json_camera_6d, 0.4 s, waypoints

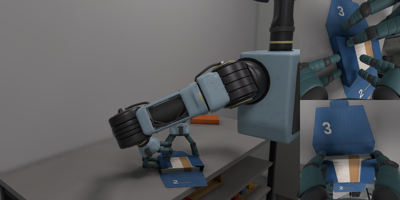R 124 223 1217, 2 100 8, 100 -3 4, 110, tips 19 -63 131, 19 63 131, -19 70 129, -19 -65 131. L 57 247 1155, 59 68 43, 80 -52 -29, 36, tips 19 26 110, 19 -26 111, -19 -26 111, -19 26 111. Base. Camera 496, -1 -98 -20
{"right": {"position": [0.124, 0.223, 1.217], "rotation": [-0.043, -0.082, 0.996, 0.999, -0.026, 0.041], "gripper": 0.110, "thumb": [0.019, -0.063, 0.131], "index": [0.019, 0.063, 0.131], "middle": [-0.019, 0.070, 0.129], "ring": [-0.019, -0.065, 0.131]}, "left": {"position": [0.057, 0.247, 1.155], "rotation": [-0.029, -0.521, 0.853, 0.804, -0.519, -0.289], "gripper": 0.036, "thumb": [0.019, 0.026, 0.110], "index": [0.019, -0.026, 0.111], "middle": [-0.019, -0.026, 0.111], "ring": [-0.019, 0.026, 0.111]}, "base": [0.000, 0.000, 0.000]}

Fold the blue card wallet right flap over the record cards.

{"right": {"position": [0.124, 0.227, 1.217], "rotation": [-0.049, -0.091, 0.995, 0.999, -0.023, 0.048], "gripper": 0.110, "thumb": [0.019, -0.063, 0.131], "index": [0.019, 0.063, 0.131], "middle": [-0.019, 0.066, 0.131], "ring": [-0.019, -0.068, 0.130]}, "left": {"position": [0.056, 0.246, 1.155], "rotation": [-0.035, -0.518, 0.855, 0.809, -0.517, -0.280], "gripper": 0.036, "thumb": [0.019, 0.026, 0.110], "index": [0.019, -0.026, 0.110], "middle": [-0.019, -0.026, 0.111], "ring": [-0.019, 0.026, 0.111]}, "base": [0.000, 0.000, 0.000]}
